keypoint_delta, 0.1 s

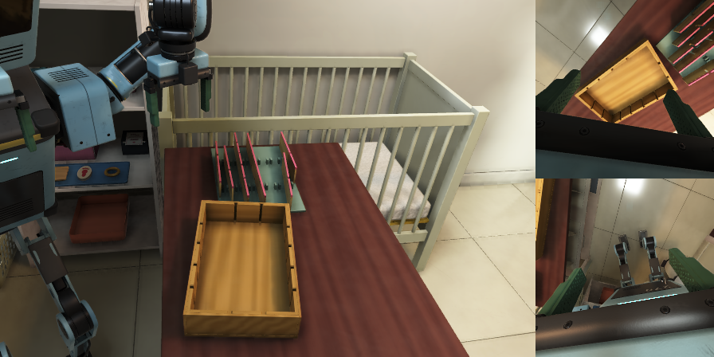R -393 367 534, 0 100 0, -75 0 -66, 110. L -151 411 796, 0 100 0, 75 0 66, 110. Base. Camera 772, 4 58 81, 100 -7 0

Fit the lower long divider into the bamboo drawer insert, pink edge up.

R500500500 L502502504467501477531501521 B500500500
